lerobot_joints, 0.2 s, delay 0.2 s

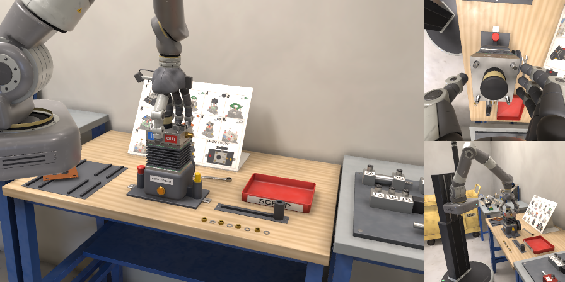R joints 22 35 60 122 -58 55 5, 448 211 989, 0 0 -100, 69 72 0, 110, tips 0 -70 176, 30 63 178, 0 63 178, -30 64 178. Torso joints 822. Base. Camera 46 -879 1354, 42 85 -33, 90 -43 4
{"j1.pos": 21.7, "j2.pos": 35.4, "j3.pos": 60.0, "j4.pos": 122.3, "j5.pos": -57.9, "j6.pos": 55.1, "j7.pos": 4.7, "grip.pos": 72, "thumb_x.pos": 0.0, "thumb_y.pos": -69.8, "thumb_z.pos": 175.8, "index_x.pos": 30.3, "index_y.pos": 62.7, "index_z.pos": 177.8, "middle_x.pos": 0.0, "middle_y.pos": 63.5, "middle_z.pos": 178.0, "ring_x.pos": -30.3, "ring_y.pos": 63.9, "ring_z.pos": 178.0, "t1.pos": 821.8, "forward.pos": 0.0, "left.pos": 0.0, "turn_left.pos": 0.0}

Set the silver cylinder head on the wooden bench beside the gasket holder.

{"j1.pos": 21.7, "j2.pos": 35.4, "j3.pos": 59.9, "j4.pos": 122.3, "j5.pos": -58.0, "j6.pos": 54.9, "j7.pos": 4.9, "grip.pos": 66, "thumb_x.pos": 0.0, "thumb_y.pos": -63.0, "thumb_z.pos": 176.0, "index_x.pos": 30.3, "index_y.pos": 60.2, "index_z.pos": 177.9, "middle_x.pos": 0.0, "middle_y.pos": 60.6, "middle_z.pos": 178.0, "ring_x.pos": -30.3, "ring_y.pos": 60.5, "ring_z.pos": 178.0, "t1.pos": 820.6, "forward.pos": -0.1, "left.pos": 0.0, "turn_left.pos": 0.0}
